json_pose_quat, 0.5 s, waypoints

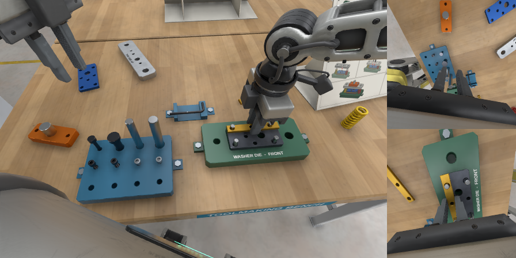R 405 -16 52, 1 0 -100, -90 -43 -1, 17. L 281 300 216, 0 0 -100, 100 -7 0, 24. Base. Head 20 54. Camera 108 25 405, 55 20 -81, 34 -94 0
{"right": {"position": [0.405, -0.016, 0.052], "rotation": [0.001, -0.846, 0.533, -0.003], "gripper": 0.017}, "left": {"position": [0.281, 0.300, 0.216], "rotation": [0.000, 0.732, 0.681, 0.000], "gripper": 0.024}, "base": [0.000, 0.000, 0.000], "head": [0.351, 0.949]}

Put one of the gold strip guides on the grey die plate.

{"right": {"position": [0.405, -0.016, 0.051], "rotation": [0.004, -0.846, 0.533, 0.000], "gripper": 0.027}}
